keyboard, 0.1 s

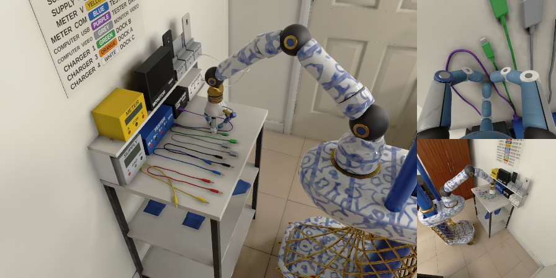R -8 920 1078, -1 100 1, -95 0 -30, 16, tips 0 -16 133, 13 8 132, -14 8 133. Base. Camera 1749, -3 67 74, 100 4 0

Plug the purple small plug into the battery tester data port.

> f3 x1
